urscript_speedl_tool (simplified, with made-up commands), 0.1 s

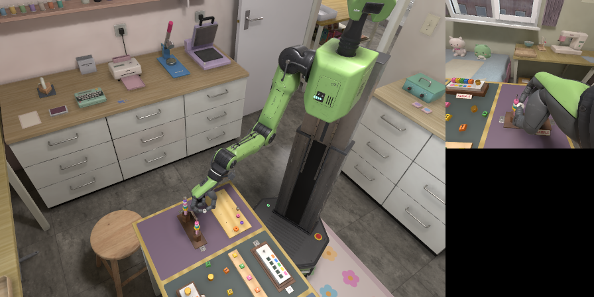R -23 981 650, 13 89 -44, -96 0 -27, 4, tips 17 33 106, 18 59 108, 7 44 68, -10 41 60. Base. Camera 1925, 3 70 71, 100 -5 0

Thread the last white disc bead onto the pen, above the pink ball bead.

speedl(in_tool([0.002, 0.049, -0.004, -0.04, 0.02, 0.02]), a=5)
rq_move(253)
set_thumb([0.000, 0.000, 0.000])
set_index([0.000, 0.000, 0.000])
set_middle([0.000, 0.000, 0.000])
set_ring([0.000, 0.000, 0.000])
set_base([0.000, 0.000, 0.00])
